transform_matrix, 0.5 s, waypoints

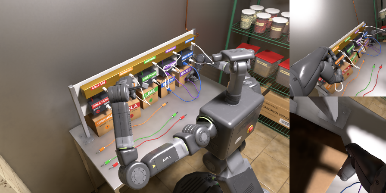R 576 -368 44, 22 82 -53, -6 -53 -84, 2, tips 17 35 106, 19 59 108, 7 45 62, -10 43 56, -22 41 51. L 341 310 456, 19 -42 -89, -79 46 -39, 18, tips 17 -23 107, 17 -70 107, 6 -43 74, -10 -40 66, -21 -39 60. Base. Camera -347 760 1103, 61 -46 -64, -64 -77 -6
right matrix: 0.973 -0.059 0.223 0.576 -0.219 -0.533 0.817 -0.368 0.071 -0.844 -0.532 0.044; gripper: 0.002; thumb: 0.017 0.035 0.106; index: 0.019 0.059 0.108; middle: 0.007 0.045 0.062; ring: -0.010 0.043 0.056; little: -0.022 0.041 0.051
left matrix: -0.577 -0.794 0.193 0.341 -0.779 0.464 -0.421 0.310 0.245 -0.393 -0.886 0.456; gripper: 0.018; thumb: 0.017 -0.023 0.107; index: 0.017 -0.070 0.107; middle: 0.006 -0.043 0.074; ring: -0.010 -0.040 0.066; little: -0.021 -0.039 0.060
base: 0.000 0.000 0.000

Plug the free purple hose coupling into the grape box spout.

right matrix: 0.974 -0.056 0.221 0.572 -0.216 -0.534 0.817 -0.372 0.072 -0.843 -0.532 0.047; gripper: 0.008; thumb: 0.016 0.030 0.106; index: 0.018 0.062 0.108; middle: 0.007 0.045 0.063; little: -0.021 0.041 0.051
left matrix: -0.387 -0.919 0.074 0.342 -0.884 0.347 -0.313 0.234 0.262 -0.186 -0.947 0.401; gripper: 0.019; ring: -0.010 -0.041 0.066
base: 0.000 0.000 -0.001
